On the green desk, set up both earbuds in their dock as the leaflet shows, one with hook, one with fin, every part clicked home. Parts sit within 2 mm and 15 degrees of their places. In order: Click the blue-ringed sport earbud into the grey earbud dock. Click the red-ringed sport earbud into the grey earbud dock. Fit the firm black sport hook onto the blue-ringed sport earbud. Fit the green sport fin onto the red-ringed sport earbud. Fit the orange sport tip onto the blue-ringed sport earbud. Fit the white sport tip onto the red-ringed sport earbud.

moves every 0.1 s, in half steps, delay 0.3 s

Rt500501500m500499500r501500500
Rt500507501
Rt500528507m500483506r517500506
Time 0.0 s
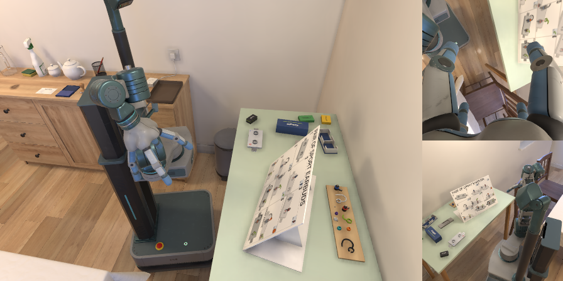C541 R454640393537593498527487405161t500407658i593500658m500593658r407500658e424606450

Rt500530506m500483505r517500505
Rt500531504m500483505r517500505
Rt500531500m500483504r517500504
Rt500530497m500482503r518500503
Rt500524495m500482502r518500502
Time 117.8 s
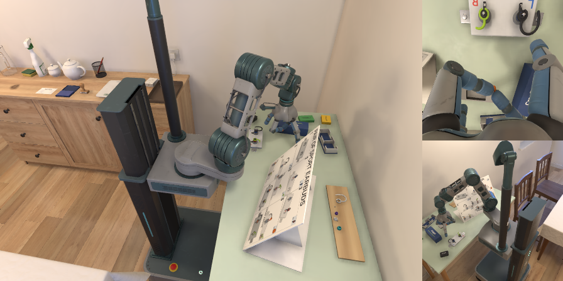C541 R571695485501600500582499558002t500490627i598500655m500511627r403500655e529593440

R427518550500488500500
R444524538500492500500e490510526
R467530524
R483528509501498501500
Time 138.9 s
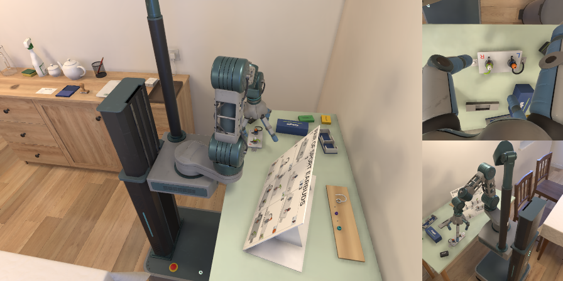C541 R543684485515598511583482553116t500430658i625500638m500565657r376500638e509586423

R501460501505500491500t500495499
R500478500
hold
hold
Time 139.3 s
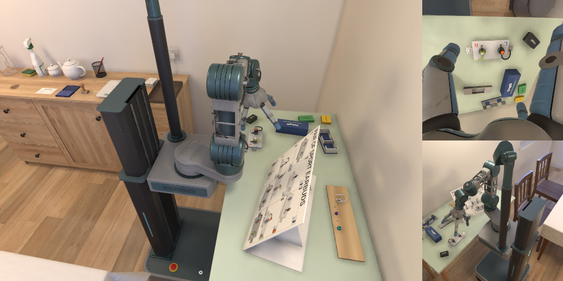C541 R544670486525595517580470552161t500408658i625500638m500593657r376500638e505586412

hold
hold
hold
hold
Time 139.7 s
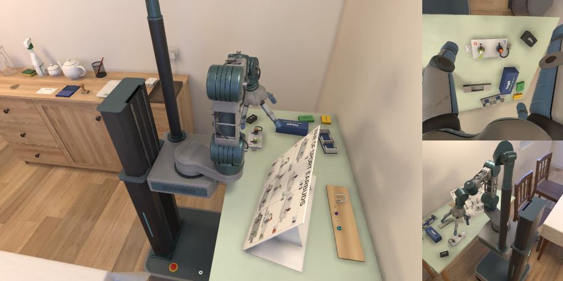C541 R544668486525595517580469552161t500406657i625500638m500594657r376500638e505586410

hold
hold
hold
hold
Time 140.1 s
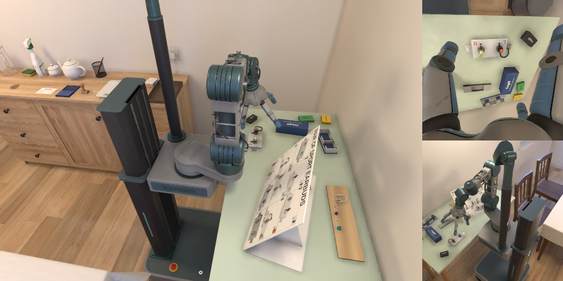C541 R544668486525595517580469551161t500406657i625500638m500594657r376500638e505586410

hold
hold
hold
hold
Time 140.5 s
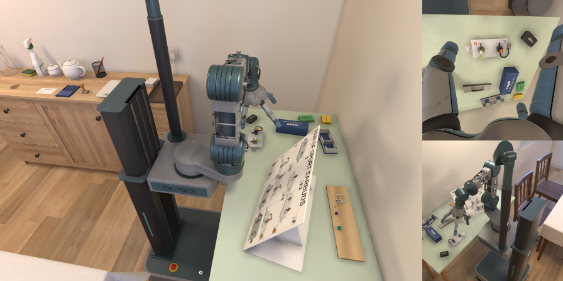C541 R544668486525595517580469551161t500406657i625500638m500594657r376500638e505586410

done
